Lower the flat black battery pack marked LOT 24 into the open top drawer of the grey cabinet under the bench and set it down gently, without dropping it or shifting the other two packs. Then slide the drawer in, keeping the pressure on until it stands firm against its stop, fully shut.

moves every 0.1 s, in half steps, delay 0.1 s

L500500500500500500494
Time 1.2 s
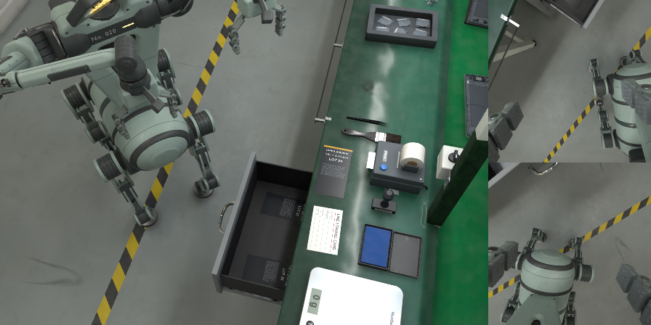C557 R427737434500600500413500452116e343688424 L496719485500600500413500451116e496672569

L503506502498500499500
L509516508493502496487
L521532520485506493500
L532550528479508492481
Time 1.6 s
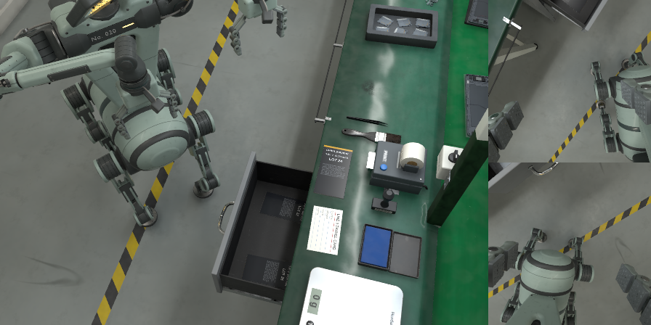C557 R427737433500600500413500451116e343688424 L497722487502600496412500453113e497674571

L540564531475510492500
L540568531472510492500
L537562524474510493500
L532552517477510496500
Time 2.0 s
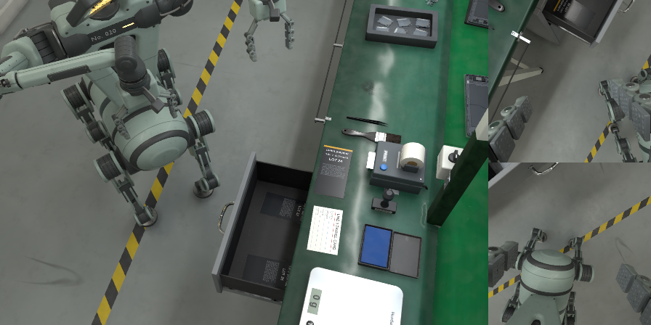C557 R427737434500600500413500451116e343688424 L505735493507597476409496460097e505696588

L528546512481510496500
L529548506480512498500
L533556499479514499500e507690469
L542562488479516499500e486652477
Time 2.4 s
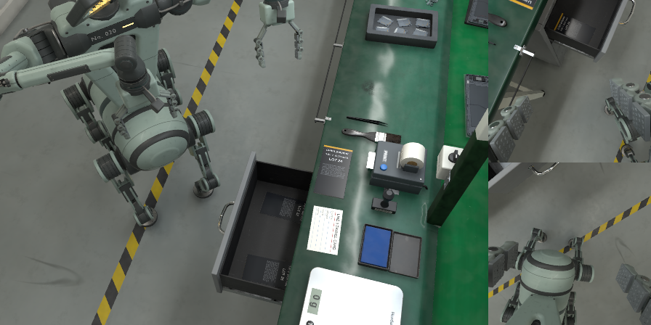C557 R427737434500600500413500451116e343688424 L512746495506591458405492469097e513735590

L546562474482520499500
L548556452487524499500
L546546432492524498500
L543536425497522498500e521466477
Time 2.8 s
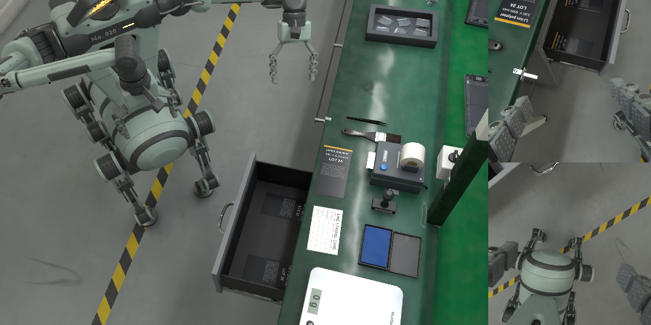C557 R427737434500600500413500451116e343688424 L521759486497585447402489487097e510759586

L537524431502516497500e526470457
L532518435502514497500e523484446
L532514431503514495500e520510416
L536516421508514495500
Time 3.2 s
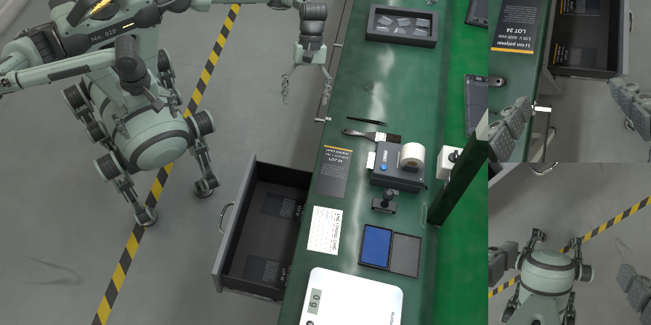C557 R427737434500600500413500451116e343688424 L529764471492585449400491501097e515753576

L536518412510514495500
L536518409511514493500
L534516408512514491500
L536518409513516489500
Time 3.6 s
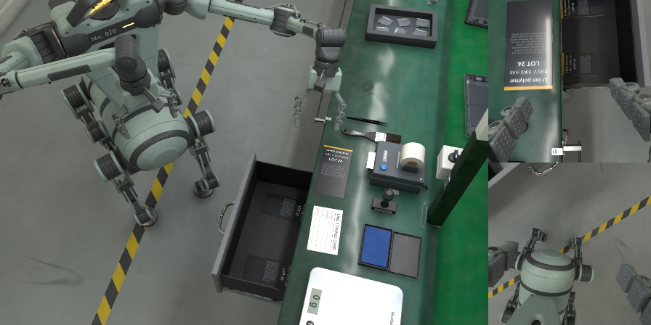C557 R427737434500600500413500451116e343688424 L536768451489590457401494513097e517757549

L535522414513516489500
L533528417513516489500
L529532429512512491500
L525536447511506493500
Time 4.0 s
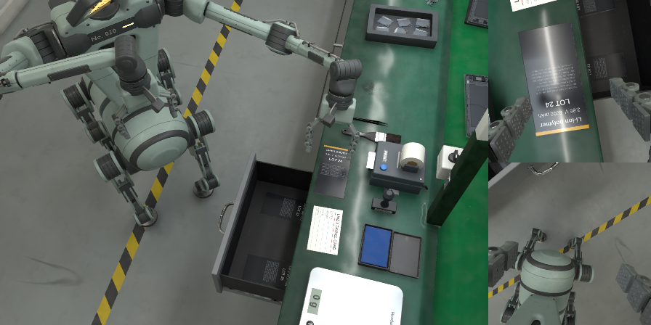C557 R427737434500600500413500451116e343688424 L542773431490594468403498526097e514751523

L520534467509502493500
L511530486
L505520499
L505512503
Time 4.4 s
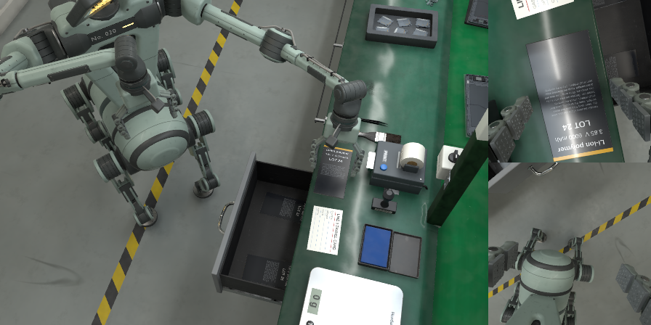C557 R427737434500600500413500451116e343688424 L545779425492596474404500528097e509746511

hold
hold
hold
hold
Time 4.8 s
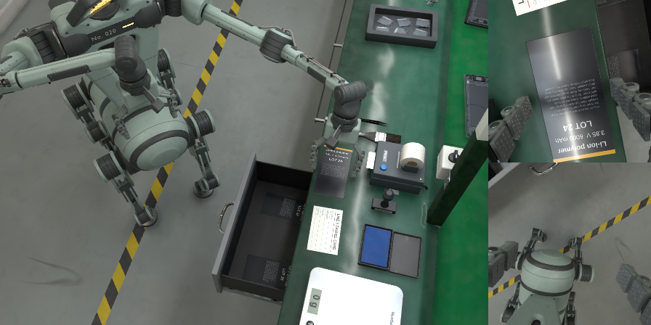C557 R427737434500600500413500451116e343688424 L545780425492596473404500528097e509747511

hold
L500504500
L499508502
L499510502
L500510500
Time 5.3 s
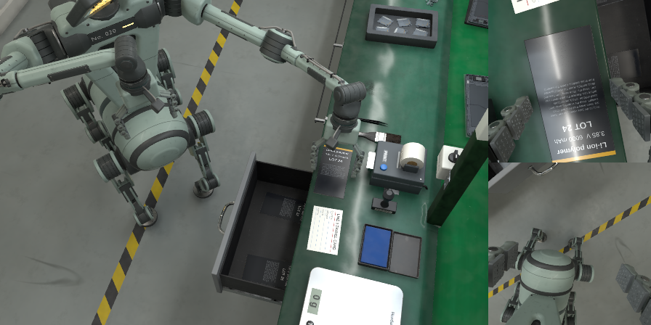C557 R427737434500600500413500451116e343688424 L545781425492596473404500528097e509748512

L500510500
L500512500
L500502500
hold
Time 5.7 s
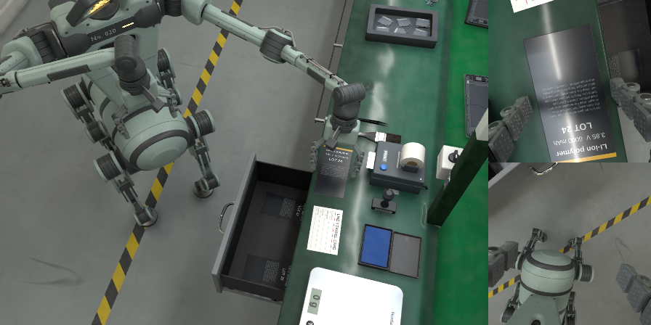C557 R427737434500600500413500451116e343688424 L545781425492596473404500527098e510749512

hold
L500502500
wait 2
L500498500500500500492
L500496500500500500490
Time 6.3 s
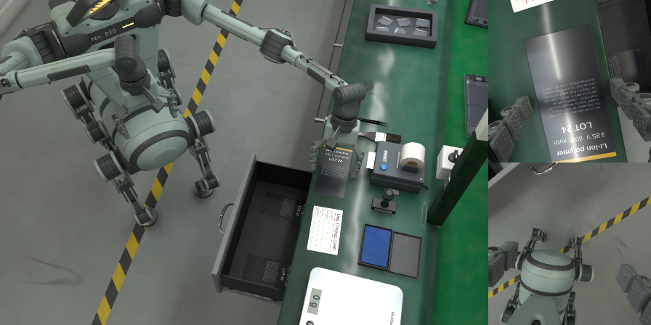C557 R427737434500600500413500451116e343688424 L545781425492596473404500528097e510748512

L500496500500500500473
hold
hold
hold
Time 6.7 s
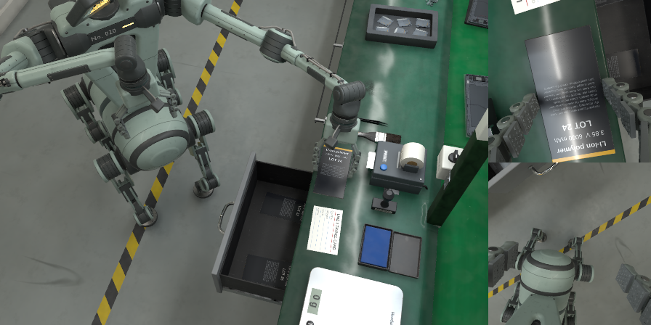C557 R427737434500600500413500451116e343688424 L545780425492596473404500528082e510748512

hold
L501504498
L501496498
L501488498
L500470500
L500458500
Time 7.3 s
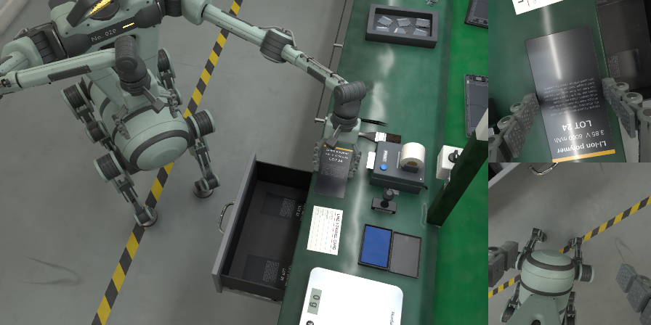C557 R427737433500600500413500451116e343688424 L545779425492596473404500528081e510747511

L500470500
hold
hold
hold
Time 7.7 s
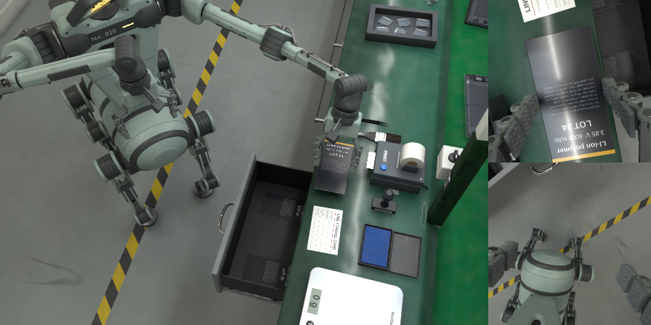C557 R427737434500600500413500451116e343688424 L545774425493596473404500528081e510744510

L490498497500492500500
L480498490500484500500
L465500484500476500500
L450500479502470501500
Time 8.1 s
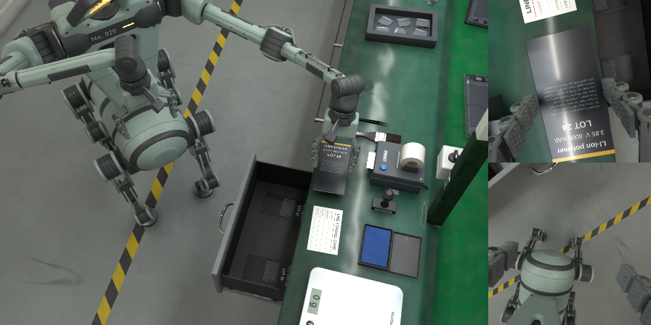C557 R427737434500600500413500451116e343688424 L543774424494596473402500522081e510746511

L440500476502466501500
L437500474499466502500
L436500471499466502500
L435498473502466501500
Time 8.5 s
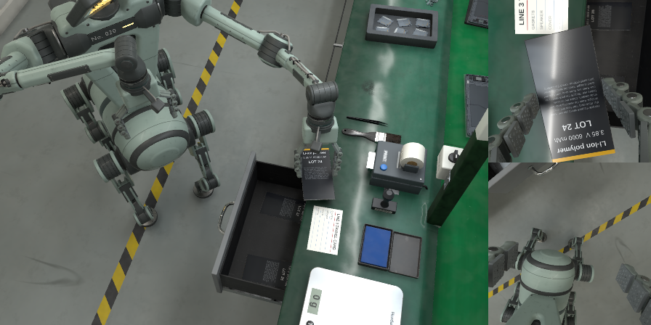C557 R427737434500600500413500451116e343688424 L531774419501596472400500497081e508751510

L435498473500464500500
L437500474500464500500
L437500474501466503500
L438500472501466503500
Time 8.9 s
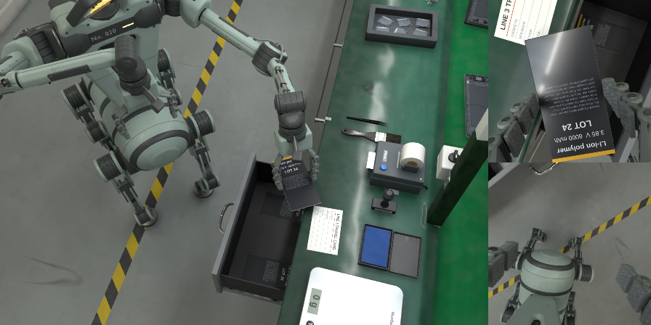C557 R427737434500600500413500451116e343688424 L517774413509596474405500470081e503754504

L441500474500466500500e475500468
L448500478500466500500
L457498481500466500500
L464498486500464500500
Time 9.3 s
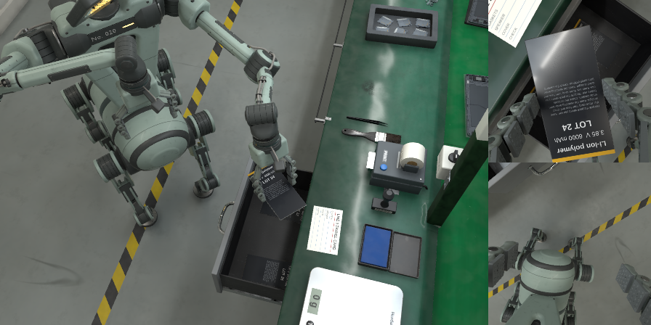C557 R427737434500600500413500451116e343688424 L504774407515596477416500446081e497755497

L476498490500464500500
L485500493500466500500
L494502499500466500500
L497508501500466500500
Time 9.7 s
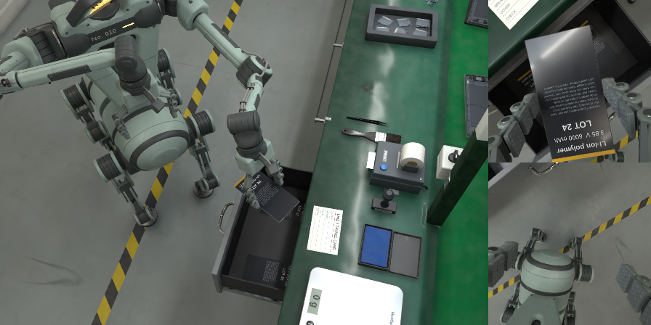C557 R427737434500600500413500451116e343688424 L498774405520596482434500425081e492755491

L502522501500464500500
L500540500498464499500
L503562499498466499500
L508578498500470500500
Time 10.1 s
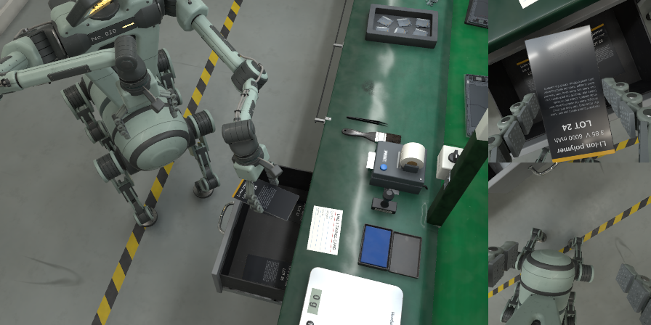C557 R427737434500600500413500451116e343688424 L498779405525596488457500410081e488757489

L515590495500480500500
L519594495500490500500
L526598495
L531598491e497524510
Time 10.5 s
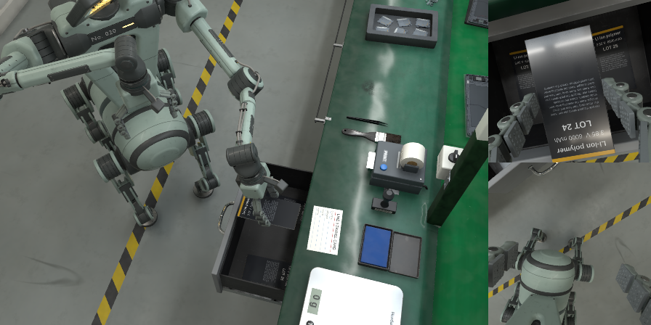C557 R427737434500600500413500451116e343688424 L501798404526596493472500404081e485765490

L537598489e494518506
L538594490e490516501
L536590491e486512496
L528580491e484508492
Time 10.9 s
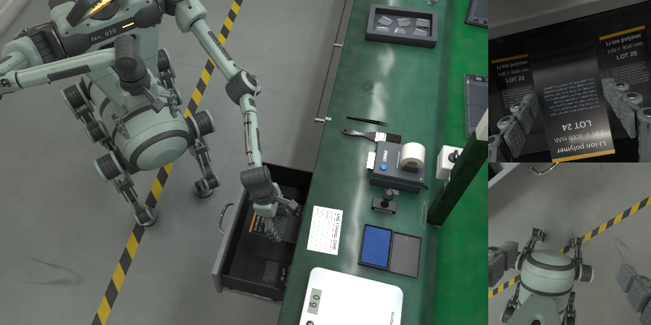C557 R427737434500600500413500451116e343688424 L508820402526596493473501404081e483769490

L517566494e485508493
L505552499
L500534500
L500518500
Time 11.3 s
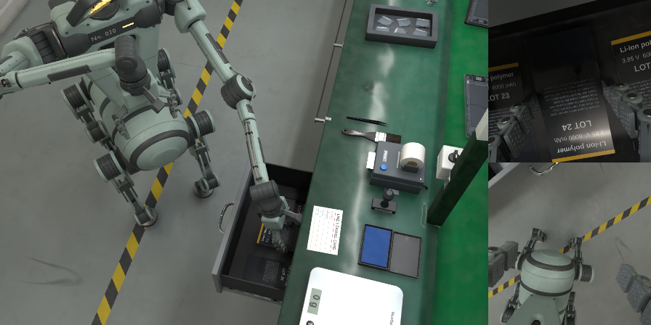C557 R427737433500600500413500452116e343688424 L513835401526596493472500404081e480771489

L501506498
hold
hold
hold
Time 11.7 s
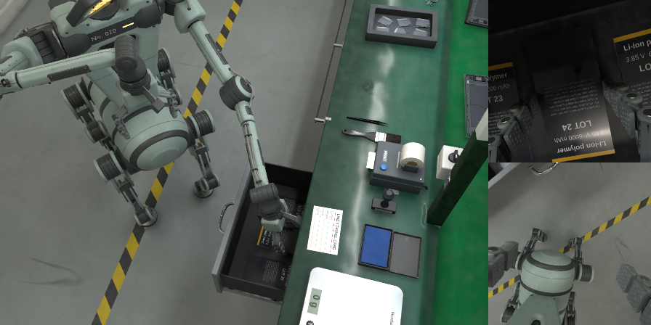C557 R427737434500600500413500451116e343688424 L513838401526596492472500404081e479771489

L500500500
L500504500
L500506500
L500508500
L498506499
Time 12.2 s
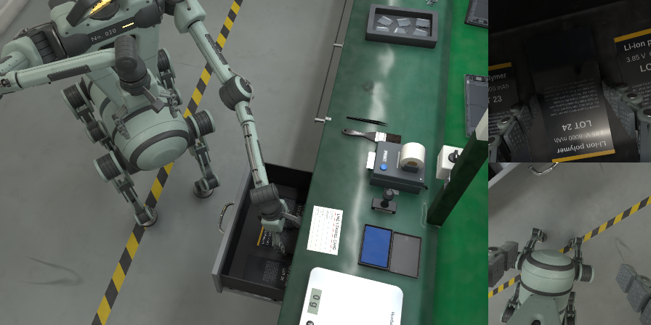C557 R427737434500600500413500451116e343688424 L513838401526596492472500404081e478771488

L498506499
L500506500
L500508500
L500510500
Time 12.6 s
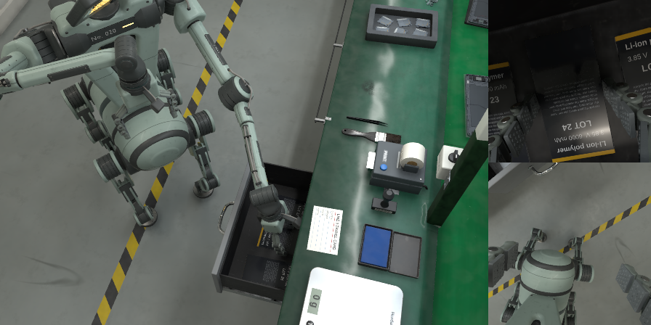C557 R427737434500600500413500451116e343688424 L513840401526596492472500404081e478771488

L500500500
hold
hold
hold
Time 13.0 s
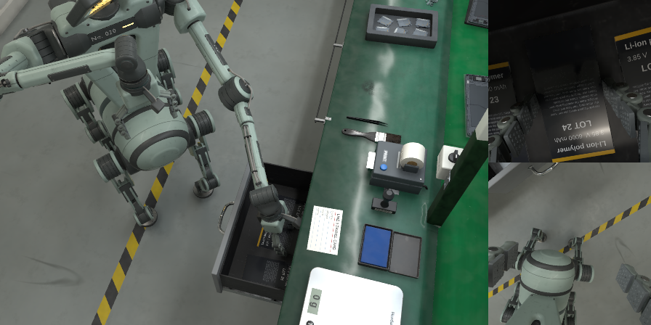C557 R427737434500600500413500451116e343688424 L513840401526596492472500404081e478771488

hold
hold
L500502500500498500510
hold
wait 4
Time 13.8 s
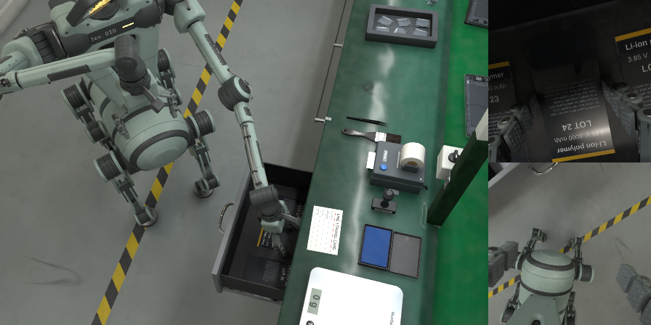C557 R427737434500600500413500451116e343688424 L513840401526596493473500404081e478771488

hold
hold
L500498500
hold
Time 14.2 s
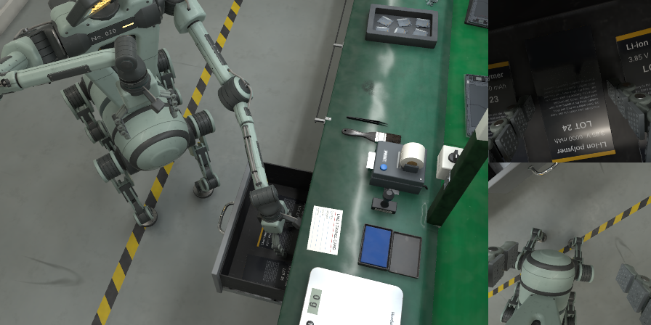C557 R427737434500600500413500451116e343688424 L513840401526596493473500404091e478771488

hold
hold
L500484500
L500464500
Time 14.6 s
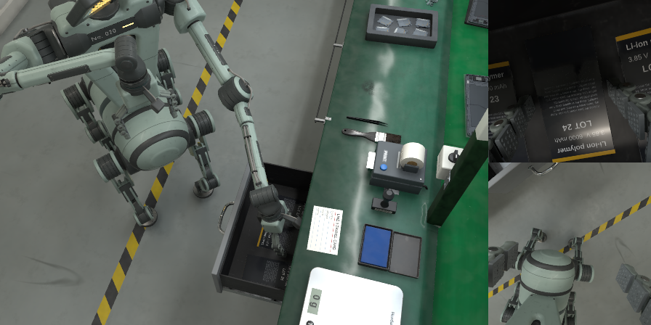C557 R427737434500600500413500451116e343688424 L513839401526596493473500404091e478771488

L500436500
L500416500
L497404501
L489402503
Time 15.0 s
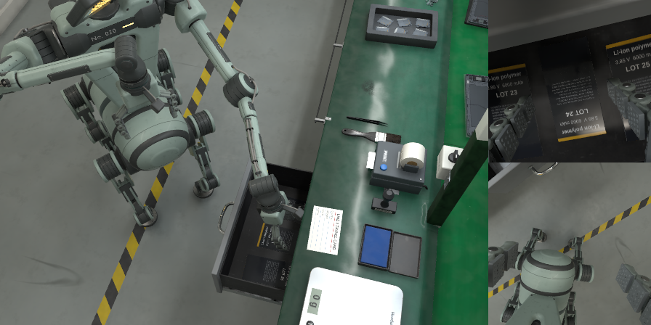C557 R427737434500600500413500451116e343688424 L512824401526596492473500404091e482769489

L474404508
L452410513
L428430520e507498504
L410452525
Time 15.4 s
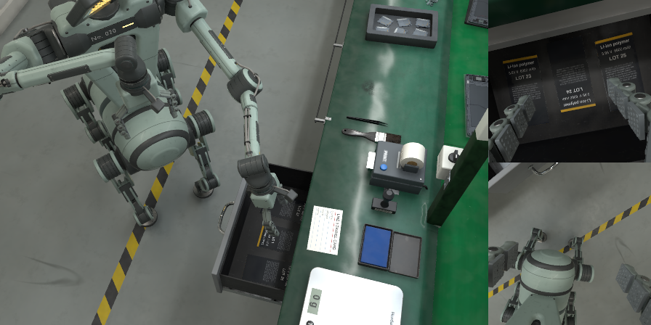C557 R427737434500600500413500451116e343688424 L505804403526596492473499404091e485766490

L401474529503500502500
L396490529
L399500528502500504500
L404502528e485514498
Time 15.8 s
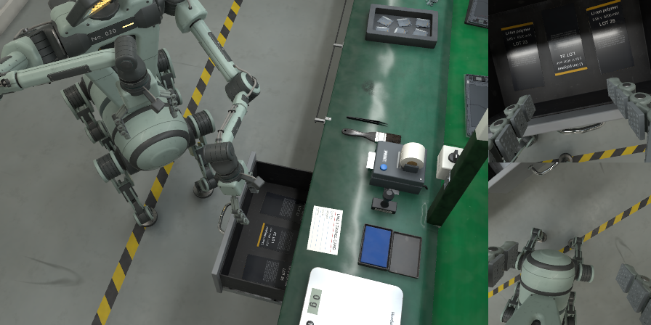C557 R427737434500600500413500451116e343688424 L483798409526596492472499404091e483771491

L418506523502500504500e501496498
L439510517502500504500e508490498
L459530510e512492503
L477548507502500504500e516492508
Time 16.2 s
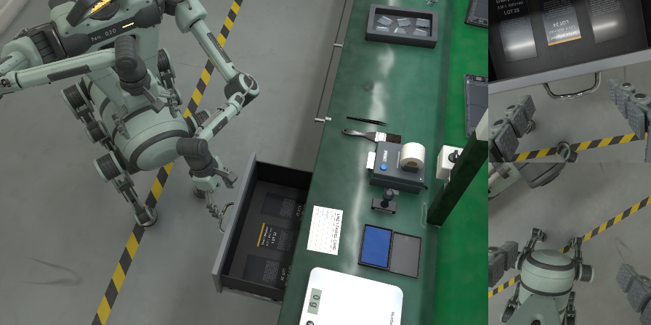C557 R427737434500600500413500452116e343688424 L468800414525597492472499404091e482772492

L493554503e516494512
L505550499e510502511
L515534495
L525516494
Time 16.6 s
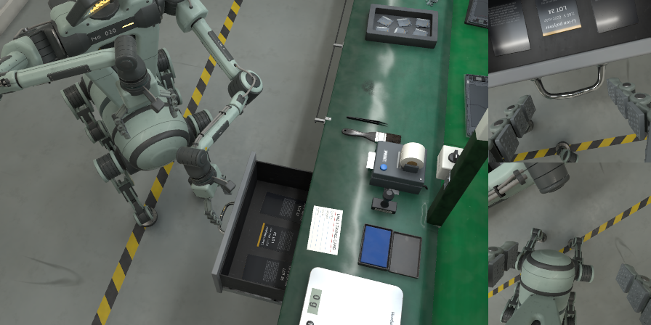C557 R427737434500600500413500451116e343688424 L467811414524597493472500404091e485771494

L533502492
L539500489499500497500
L549500485497500493500
L562500481496500491500
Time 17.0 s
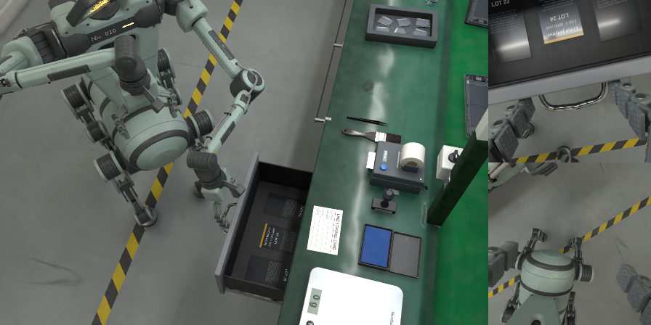C557 R427737434500600500413500451116e343688424 L474812412524597493473500404092e487771494

L571500479497500486500
L576502478496500484500
L579502477495500485500
L581502478495500485500
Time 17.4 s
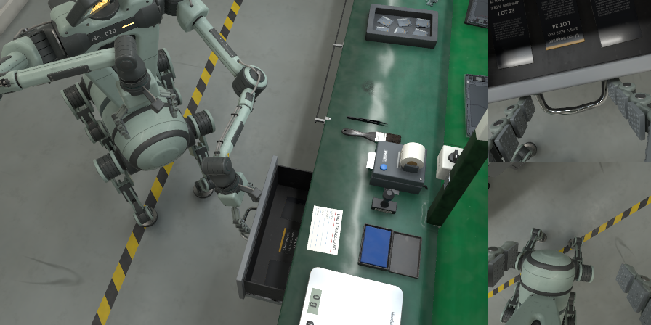C557 R427737434500600500413500451116e343688424 L489812407534594491473501404092e489768495

L579502477495500485500
L578502479496500484500
L572502480495500485500
L562502481495500485500
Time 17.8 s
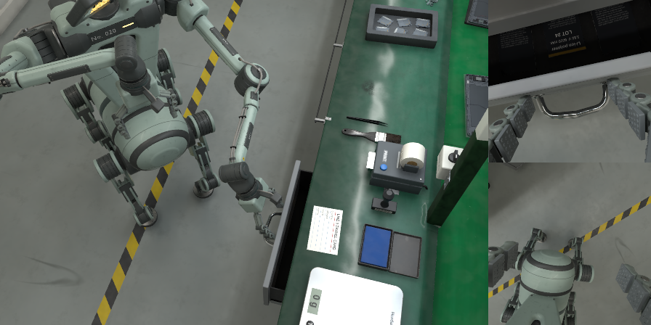C557 R427737434500600500413500451116e343688424 L506813403544589488473501404092e490765494

L551500484496500488500
L543500486496500491500
L534500490
L528500491
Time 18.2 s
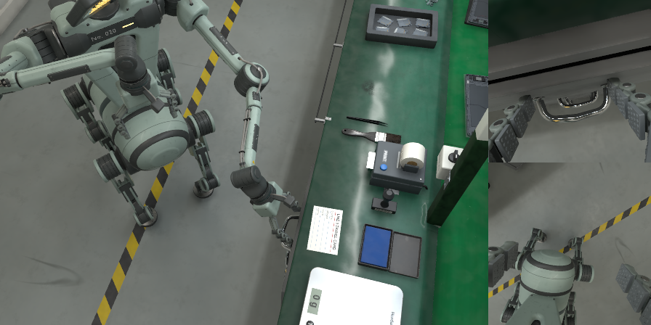C557 R427737434500600500413500451116e343688424 L517813400551585486473500404092e490763493

L520500493
L517500494
L512500496
L515500498
